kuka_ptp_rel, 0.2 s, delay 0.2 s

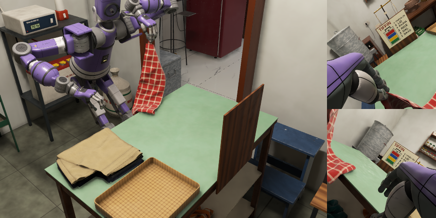R joints 114 114 -110 128 163 -9 -92, 399 -351 883, 45 21 -87, 78 37 50, 44, tips 14 17 124, 21 76 125, 4 76 125, -13 77 121. L joints 152 30 -75 125 79 -104 92, 432 26 1149, 20 0 -98, -98 -1 -20, 0, tips 15 -43 125, 22 -53 126, 6 -49 126, -12 -47 122. Torso joints 351. Base. Camera 1591 -1178 1766, -56 63 -54, 75 66 -2

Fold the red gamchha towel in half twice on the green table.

R: PTP_REL {A1 -0.06, A2 -0.03, A3 0.05, A4 0.04, A5 -0.01, A6 0.06, A7 0.02}
R: GRIP(44.3)
L: PTP_REL {A1 0.24, A2 2.34, A3 1.21, A4 2.35, A5 1.87, A6 -0.97, A7 0.82}
